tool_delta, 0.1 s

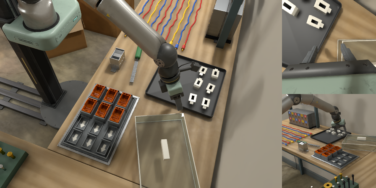R 149 739 492, 29 95 -11, 16 -17 -97, 66. Base. Camera 814, 1 82 57, 100 -2 0

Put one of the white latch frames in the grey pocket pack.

R555498527496509532500
